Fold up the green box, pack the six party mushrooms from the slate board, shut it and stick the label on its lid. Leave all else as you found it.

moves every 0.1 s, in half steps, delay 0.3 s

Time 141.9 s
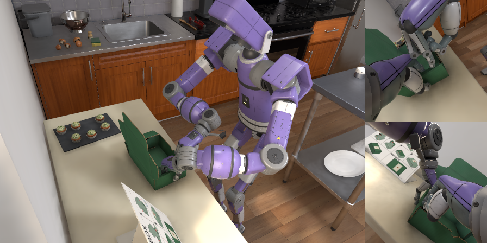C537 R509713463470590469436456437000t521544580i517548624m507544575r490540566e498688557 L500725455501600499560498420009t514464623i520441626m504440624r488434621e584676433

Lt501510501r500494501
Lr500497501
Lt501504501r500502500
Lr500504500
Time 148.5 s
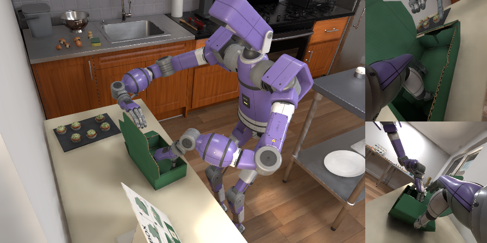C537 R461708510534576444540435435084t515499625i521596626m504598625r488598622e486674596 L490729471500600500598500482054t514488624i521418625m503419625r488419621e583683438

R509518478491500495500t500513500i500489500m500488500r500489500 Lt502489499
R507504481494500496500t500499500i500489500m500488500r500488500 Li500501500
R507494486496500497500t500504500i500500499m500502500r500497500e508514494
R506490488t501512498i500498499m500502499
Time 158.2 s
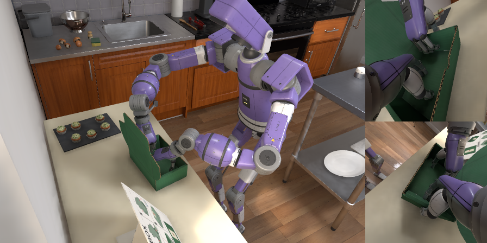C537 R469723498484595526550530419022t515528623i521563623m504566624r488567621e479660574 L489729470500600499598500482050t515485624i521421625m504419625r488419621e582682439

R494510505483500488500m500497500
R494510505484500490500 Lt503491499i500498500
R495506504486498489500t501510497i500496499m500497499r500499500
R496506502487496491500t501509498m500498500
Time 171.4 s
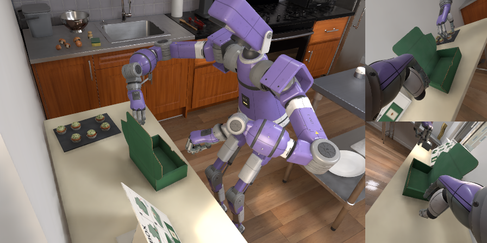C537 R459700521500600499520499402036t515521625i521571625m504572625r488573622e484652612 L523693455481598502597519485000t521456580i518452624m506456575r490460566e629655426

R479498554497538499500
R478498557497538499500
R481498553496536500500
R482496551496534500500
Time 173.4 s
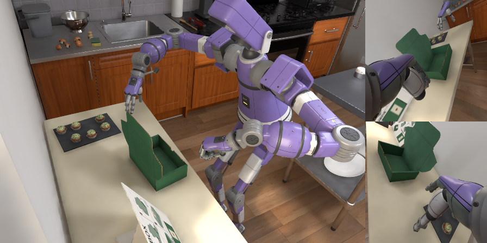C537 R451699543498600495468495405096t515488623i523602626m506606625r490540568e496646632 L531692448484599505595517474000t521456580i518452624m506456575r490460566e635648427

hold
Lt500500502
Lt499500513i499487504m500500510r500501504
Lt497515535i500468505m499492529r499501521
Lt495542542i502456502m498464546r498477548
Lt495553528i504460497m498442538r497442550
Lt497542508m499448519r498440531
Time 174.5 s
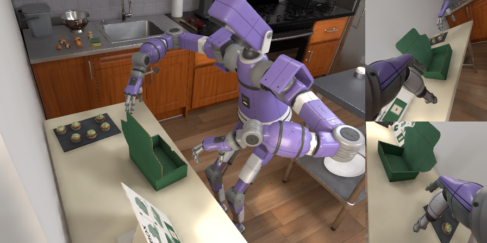C537 R451699543498600495468495405096t515487623i523602626m506606625r490540566e496646632 L531692448484599505595517474091t515508624i520403627m504400625r487406623e635648427

Lt500501500
hold
hold
B501497504
B503491511
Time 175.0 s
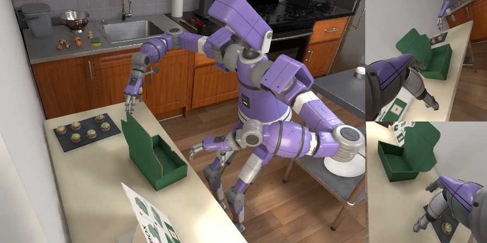C537 R451699543498600495468495405096t515487623i523602626m506606625r490540566e496646632 L531692448484599505595517474096t515512623i521396625m504394626r487394622e635648427

B505484521
L497500504 B507477531
L497500504500500500500 B509471538
B510466543
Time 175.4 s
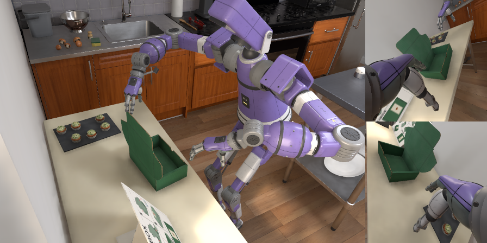C537 R450699541498600495470495405096t515487623i523602626m506606625r490540566e491646631 L532692448483599505596517476096t515512623i521396625m504394626r487394622e636648430

B511465546
L498500501 B511466545
B511468543
B509471538
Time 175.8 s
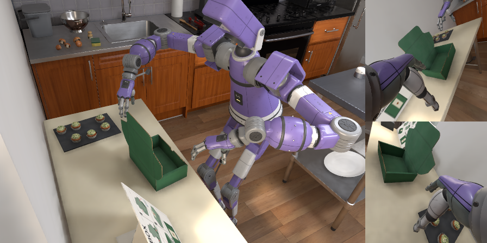C537 R441699534499600495481495402096t515487623i523602626m506606625r490540566e471646627 L533692451483598503598517487096t515512623i521396625m504394626r487394622e639648445

B507477531
B505483523
B503490513
hold
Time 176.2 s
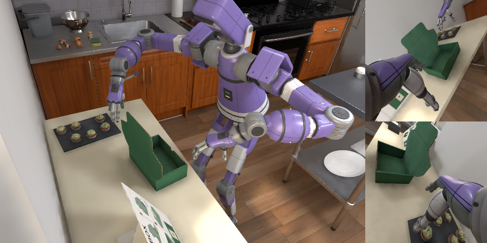C537 R433699524499600495492495400096t515487623i523602626m506606625r490540566e453646621 L534692453483599501599517498096t515512623i521396625m504394626r487394622e640648459

hold
hold
hold
hold
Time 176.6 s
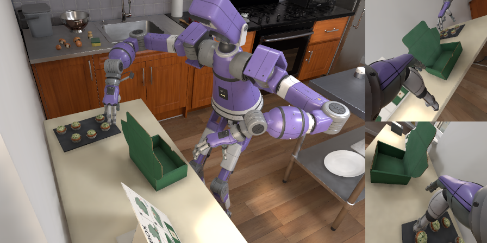C537 R431699522500600495496495400096t515487623i523602626m506606625r490540566e449646619 L534692453483599500599517502096t515512623i521396625m504394626r487394622e640648461

hold
hold
hold
hold
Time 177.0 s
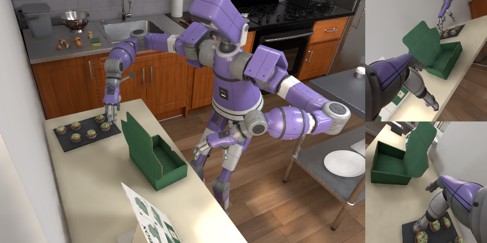C537 R431699522499600495496495400096t515487623i523602625m506606625r490540566e449646620 L535692453483599500599517502096t515512623i521396625m504394626r487394622e640648461

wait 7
L500498500
hold
hold
hold
hold
hold
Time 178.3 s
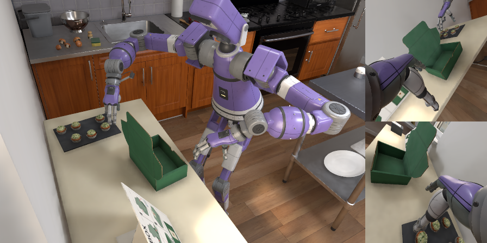C537 R431699522499600495496495400096t515487623i523603625m506606625r490540566e449646620 L535691453483599500599517502096t515512623i521396625m504394626r487394622e640648461

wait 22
R482528513514502496500t500510502i500498500m500496500
R463554529527506492500t500511502i500492500m500490500
R450564539530506493500t500510501i500491500m500488500
R447558543522504494500t500506500m500495500
R444552549512502497500m500495500
R444544551t500504500
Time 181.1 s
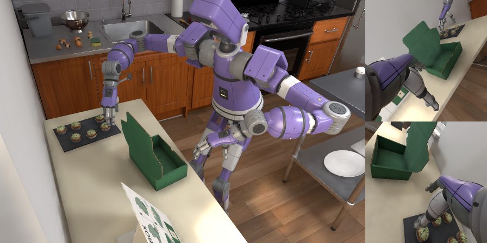C537 R426706526503600506493506400087t515496624i523596627m506600625r490540566e448649616 L535691453483599500599517502096t515512623i521396625m504394626r487394622e640648461

R463526535503500501500t500509501i500497500m500494500r500501498
R486508513t499500500i501500500m500499500r500501500
hold
Ri500501500
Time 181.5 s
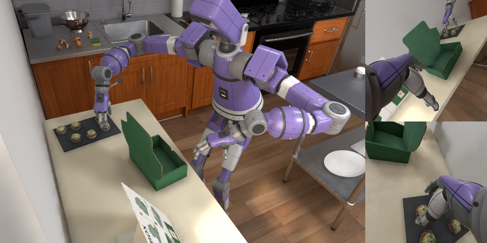C537 R415716536506599514492514401076t515502624i523593626m506593625r490540566e448651616 L535691453483599500599517502096t515512623i521396625m504394626r487394622e640648461

R500500500t500498500
L500500500
hold
hold
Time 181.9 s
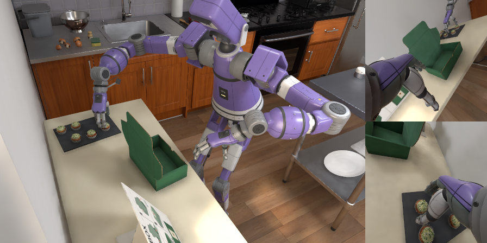C537 R415716536505599514492515401076t515501624i523592626m506592625r490541566e448651616 L535691453483599500599517502096t515512623i521396625m504394626r487394622e640648461

R500498500
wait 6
R493526499t500505500i500496500m500494500
R488550499t500511500i500490500m500489500
R490556498t500511500i500489500m500488500
R496538500t500511500i500489500m500488500
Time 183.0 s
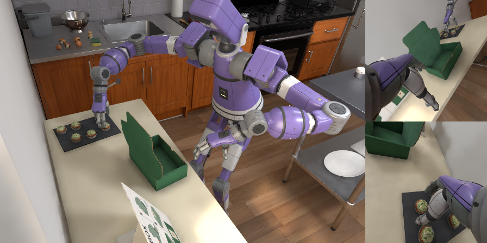C537 R414716536505599514492515401076t515501624i523592626m506592625r490541566e448651615 L535691453483599500599517502096t515512623i521396625m504394626r487394622e640648461

R500522500t500510500i500489500m500488500
R500510500t500510500i500488500m500488500
R500504500t500509500i500488500m500489500
Rt500502499i500500499m500500499
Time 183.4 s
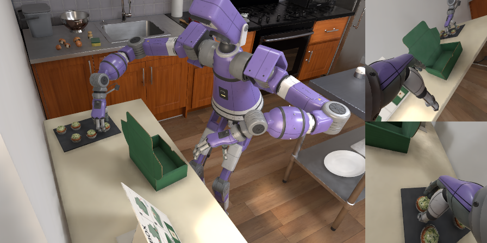C537 R413726536505599514492515401049t515514625i523579626m506577625r490541566e448655613 L535691453483599500599517502096t515512623i521396625m504394626r487394622e640648461

Rt501507498i500500498m500500498r500500498
Rt501512498i499499499m500499498r500500497
Rm500497499
Rt501511499i499494500m500494499r500500497
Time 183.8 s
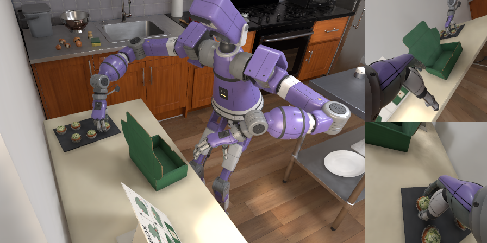C537 R413726536505599514492515401041t515516625i524572626m506572626r490541566e448655613 L535691453483599500599517502096t515512623i521396625m504394626r487394622e640648461

Ri500493499m500492499r500500497
Ri500493499
Rr500501497
hold
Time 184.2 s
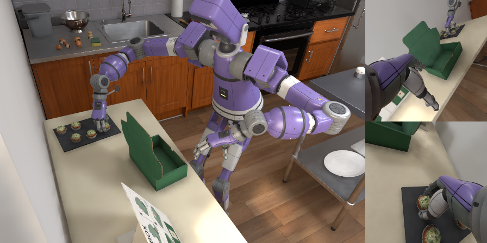C537 R413726536505599514492515401039t515519624i523573626m506572625r490541562e448655613 L535691453483599500599517502096t515512623i521396625m504394626r487394622e640648461

Rt500512498m500495498r500501497
R500498500
R500474500
R502448499i499496499r500501498
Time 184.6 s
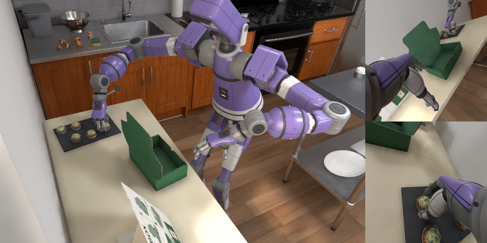C537 R413726536505599514492515401038t515518624i524572625m506571625r490542559e448655613 L535691453483599500599517502096t515512623i521396625m504394626r487394622e640648461

R511426495
R526422490
R553442481e503474516
R578464469e502478513
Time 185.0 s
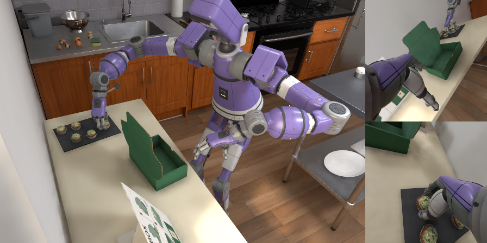C537 R413719536505599514492515401038t515518624i524572625m506571625r490543556e448652615 L535691453483599500599517502096t515512623i521396625m504394626r487394622e640648461

R596484464e501492506
R605490461
R605490461
R604492462
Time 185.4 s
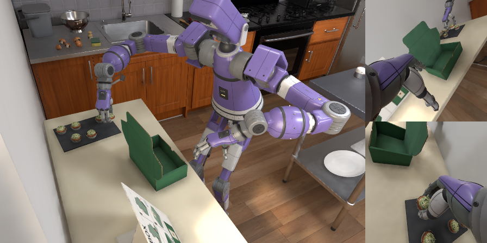C537 R425709531505599514492515401038t515518624i523572625m506571625r490543556e448648617 L535692453483599500599517502096t515512623i521396625m504394626r487394622e640648461

R604492457
R598492454
R593494445
R585494436e484522424
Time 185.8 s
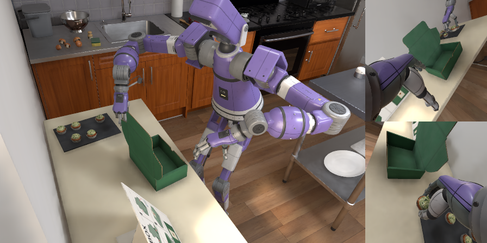C537 R447707524505599514492515401038t515518624i523572625m506571625r490543556e447650614 L535691453483599500599517502096t515512623i521396625m504394626r487394622e640648461

R577496424e485522408
R568498415e491524396
R564502410e499528390
R556508414e506526395
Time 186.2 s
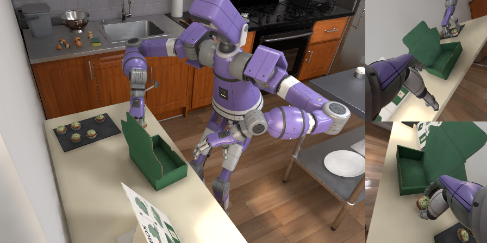C537 R465706512505599514492515401038t515518624i523572625m506571625r490543556e444654598 L535691453483599500599517502096t515512623i521396625m504394626r487394622e640648461

R543530436e511528424
R526554461e513532456
R513576481e515538484
R504586494e513540500
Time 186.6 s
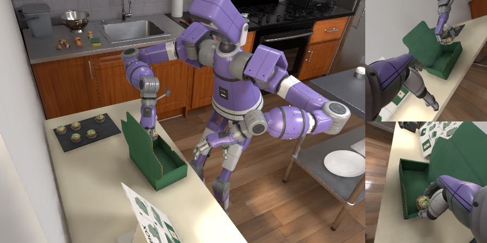C537 R478707494505599515492515401038t515518624i523572625m506571625r490543556e445660578 L535692453483599500599517502096t515512623i521396625m504394626r487394622e640648461

R500574500
R499550503
R500524500
R500508500
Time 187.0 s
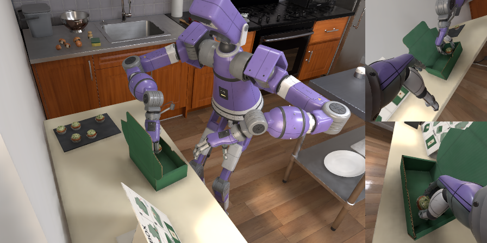C537 R480722490505599515492515401038t515518624i523572625m506571625r490543556e448667576 L535691453483599500599517502096t515512623i521396625m504394626r487394622e640648461

hold
hold
Rt500506500i500498500m500498500
Rt500501500i500499500m500499500
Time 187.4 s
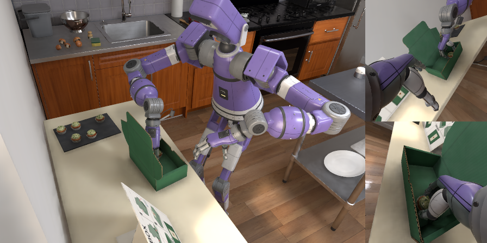C537 R480727490505599514492515401038t515518624i523572625m506571625r490543556e448669576 L535691453483599500599517502096t515512623i521396625m504394626r487394622e640648461

Rt500499500i500501500m500501500
Rt500499500i500502500m500502500
Rt500498500i500503500m500503500
Rt500497500i500503500m500503500
Rt500492500i500509500m500509500r500499504
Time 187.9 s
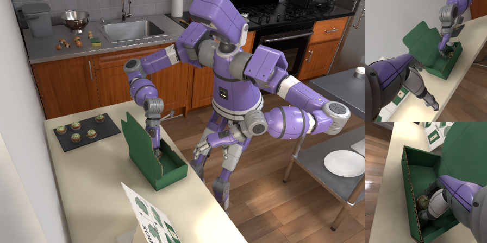C537 R480727490505599514492515401042t515516625i523573625m506573625r490543556e448669576 L535691453483599500599517502096t515512623i521396625m504394626r487394622e640648461

Rt500488500i500513500m500514500r500499505
Rt500488500i500515500m500515500r500499506
Rm500510500r500499505
Rr500499505
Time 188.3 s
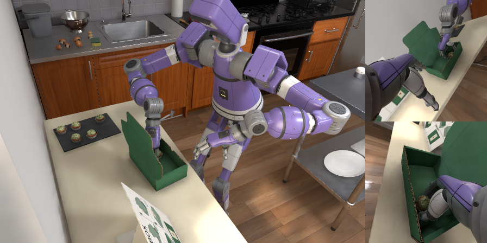C537 R480727490505599514492515401058t515509625i524582626m507582625r490542559e448669576 L535691453483599500599517502096t515512623i521396625m504394626r487394622e640648461

hold
Rm500501500
hold
R501486502r500499501
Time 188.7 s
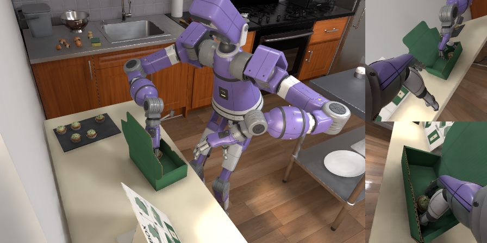C537 R480727490505599514492515401076t515501625i524592625m507591625r490541565e448669576 L535691453483599500599517502096t515512623i521396625m504394626r487394622e640648461

R504462503
R503432505
R502410510
R492416526500502500500
R472440549e484458554
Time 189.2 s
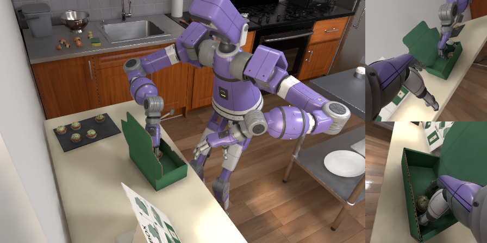C537 R480722491505599514492515401076t515501625i524592625m507592625r490540566e447666576 L535691453483599500599517502096t515512623i521396625m504394626r487394622e640648461

R450468572499504498500e487464588
R436486584497506499500e495468611
R431498588497506499500e505470617
R423498585497506499500
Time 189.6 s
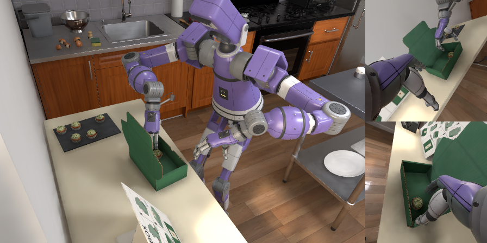C537 R477707498505599514491514401076t515501625i524592625m507592625r490540566e444658587 L535691453483599500598517502096t515512623i521396625m504394626r487394622e640648461

R416502580498506496500
R409504570498508496500
R406506562499508498500
R402506560497508499500
